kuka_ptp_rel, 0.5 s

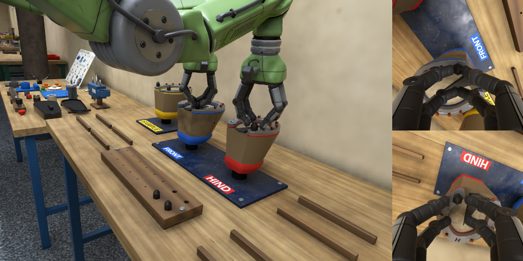R joints -7 -2 47 67 133 133 28, 542 -138 169, 10 4 -99, -35 94 0, 21, tips 18 -19 147, 18 18 146, -18 19 147, -18 -18 147. L joints -19 -6 69 38 36 -123 28, 530 78 164, 6 10 -99, -85 53 0, 7, tips 18 11 145, 18 -12 145, -18 -4 143, -18 6 143. Torso joints 817. Base. Camera 58 -527 346, 58 74 -33, 80 -60 6

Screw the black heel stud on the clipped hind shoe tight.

R: PTP_REL {A1 0.94, A2 -2.29, A3 9.20, A4 -10.35, A5 3.00, A6 2.23, A7 -61.24}
R: GRIP(21.4)
L: PTP_REL {A1 1.11, A2 -0.03, A3 -6.16, A4 9.53, A5 4.15, A6 1.75, A7 -61.10}
L: GRIP(0.0)
L: SET_thumb({thumb_x 0.1, thumb_y 2.2, thumb_z 1.1})
L: SET_index({index_x 0.0, index_y -3.0, index_z 2.6})
L: SET_middle({middle_x 0.0, middle_y -2.6, middle_z 2.2})
L: SET_ring({ring_x 0.0, ring_y 3.7, ring_z 2.7})
